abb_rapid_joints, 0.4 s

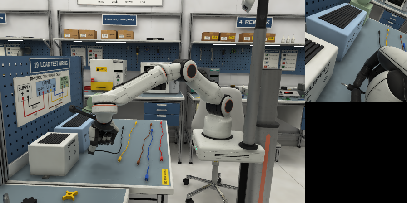R joints -43 51 60 -71 106 111, 662 344 58, 27 -1 -96, 3 -100 2, 0, tips 24 53 154, 26 78 156, 9 64 88, -14 61 80, -31 59 72. Torso joints 494. Base. Camera 357 1267 467, 6 -98 -19, -100 -6 2
MoveAbsJ [-43.2,51.2,60.0,-70.6,106.0,111.1], vmax, fine, tool0;
g_MoveTo 0.0;
Set_thumb [23.7,53.4,154.0];
Set_index [26.4,78.4,156.4];
Set_middle [9.0,63.8,88.5];
Set_ring [-14.0,60.8,79.5];
Set_little [-31.2,59.4,72.5];
Set_torso [493.6];
Set_base [0.0,0.0,0.0];

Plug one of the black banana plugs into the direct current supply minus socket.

MoveAbsJ [-42.8,52.6,58.7,-70.3,105.2,111.8], vmax, fine, tool0;
Set_thumb [28.2,64.5,148.0];
Set_index [28.2,67.4,150.4];
Set_middle [9.0,64.8,86.5];
Set_ring [-15.0,61.8,77.5];
Set_little [-31.2,60.4,70.5];
